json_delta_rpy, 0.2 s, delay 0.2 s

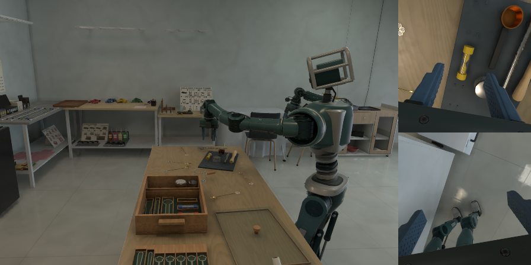R 372 -376 1164, 21 11 -97, -19 -97 -15, 110. L 629 179 1100, 4 -6 -100, -88 -47 -1, 55. Base. Camera -416 1499 1577, 63 -74 -25, -76 -65 2

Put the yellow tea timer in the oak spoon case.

{"left": {"position": {"x": -3.2, "y": 2.5, "z": -8.6}, "rotation": {"roll": 0.7, "pitch": 0.6, "yaw": -0.2}, "grip": 0.30}}
